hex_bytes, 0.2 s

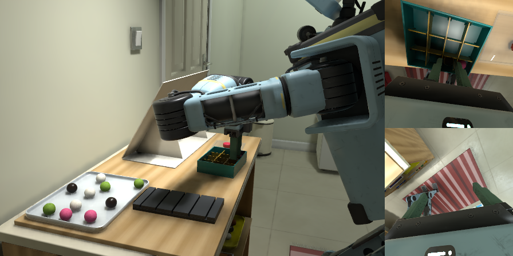R 471 208 1482, 1 100 0, 63 -1 78, 110. L 143 367 1030, 1 100 0, 40 0 92, 32. Base. Camera 423, 1 27 96, 100 -2 0

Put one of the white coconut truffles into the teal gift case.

8008008008008008000007FF80079A800800800A6F800800800
